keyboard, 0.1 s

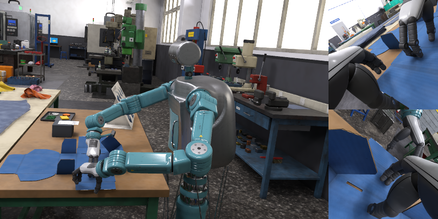R -255 560 1276, 0 100 -1, 10 -1 -100, 56, tips 15 11 124, 21 81 125, 4 82 125. L -249 557 1137, -19 92 34, 91 29 -30, 68, tips 12 -4 124, 21 -87 126, 4 -87 126. Base. Camera 577, 2 20 98, 100 -9 0

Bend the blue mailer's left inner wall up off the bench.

R> x2 L> r4 w1 x3 thumb 1 0 1
